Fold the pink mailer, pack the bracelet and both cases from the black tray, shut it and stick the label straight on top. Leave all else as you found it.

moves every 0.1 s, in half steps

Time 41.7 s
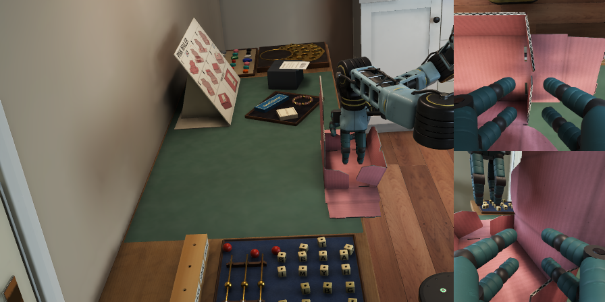C528 R562692626444501417418484555024t518480631i519520631m481521631r481480631e661683706 L560686578497600500488500401028t519522631i519478631m481478631r481522631e590632507

hold
hold
L499516499
L499532499500498500500t500495500i500505500m500505500r500495500
L501550499500498497500
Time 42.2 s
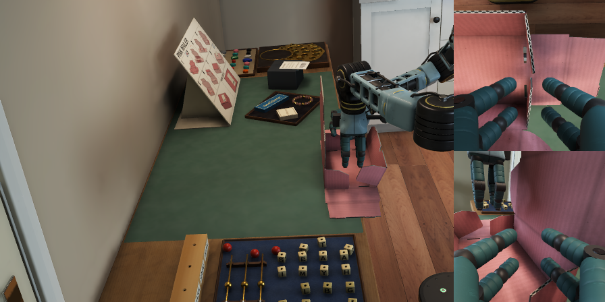C528 R562692626444501417418484555024t518480631i519520631m481520631r481480631e661683706 L560689578497600500489500401024t519520631i519480631m481480631r481520631e589633507

L504560499t500495500i500505500m500505500r500495500
L503558500499498496500t500494500i500505500m500505500r500495500
L500550500496500496500t500495500i500505500m500505500r500495500
L499536501493500499500t500494500i500505500m500505500r500495500
L500522503492500500500t500494500i500505500m500505500r500495500
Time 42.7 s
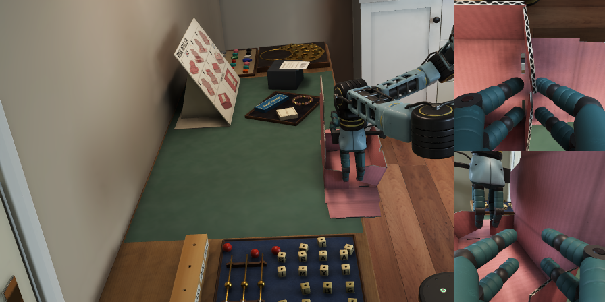C528 R562692626444501417418484555024t518480631i519520631m481520631r481480631e661683706 L560700578500600498489498401010t519512631i519486631m481487631r481514631e588638508

L503512506487500501500t500494500i500505500m500505500r500495500
L503506508484500501500t500494500i500505500m500505500r500495500e487492533
L500506514482500501500i500505500m500505500r500495500e485490544
L500510520480500503500t500499500i500500499m500505500r500494500e482494555
L499516521477500503500t500496498i500505498m500504498r500496498e483500559
